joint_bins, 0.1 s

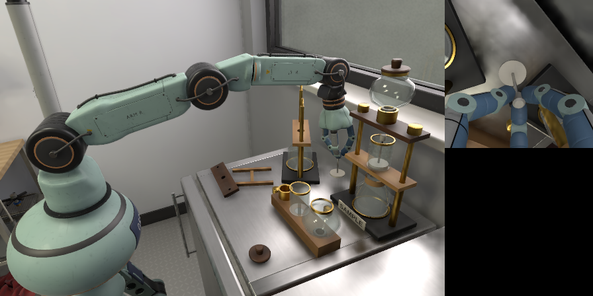R joints 5 68 27 -6 73 72, 730 -93 118, 11 -12 -99, 23 -96 14, 8, tips 0 -13 146, 10 6 146, -9 6 146. Torso joints 314. Base. Camera 197 -715 589, 23 85 -48, 94 -32 -11

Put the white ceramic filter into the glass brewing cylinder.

130 115 144 131 124 111 0 128 128 128 128 128 128 128 128 128 128 128 128 128
